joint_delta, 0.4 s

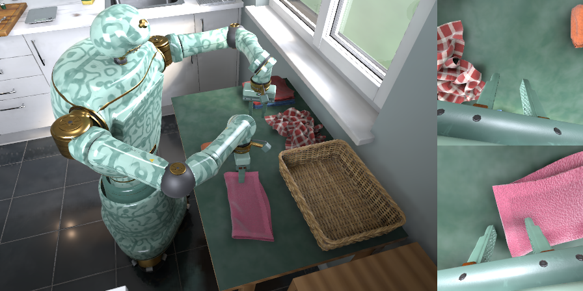R joints 99 9 -94 86 -136 110 18, 527 -14 16, 6 -11 -99, 40 -91 13, 49. L joints 108 42 -84 103 134 -120 21, 527 194 132, -1 1 -100, -99 -16 0, 36. Torso joints 195. Base. Camera 677 -641 840, -24 65 -72, 94 33 -2

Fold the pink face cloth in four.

R495507498498500492495489 L500498500498500500500500 B500500500
